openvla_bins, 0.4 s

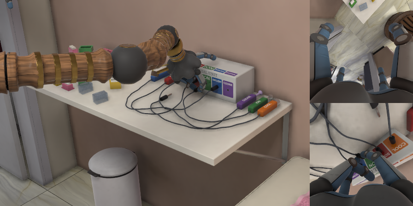R 156 -62 1974, 41 59 70, 55 -77 32, 84, tips 0 35 122, 10 -1 179, 0 139 161, -18 -1 180. L -666 -427 2159, 7 89 45, 72 26 -64, 195, tips 0 110 179, 110 0 179, 0 -110 179, -110 0 179. Base. Camera 1783, -7 -89 -45

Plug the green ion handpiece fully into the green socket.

129 124 132 128 128 128 110 128 128 128 128 128 128 128 128 128 128 128 128 128 128 128 128 128 128 255 128 128 128 128 128 128 128 128 128 128 128 128 128 128 128
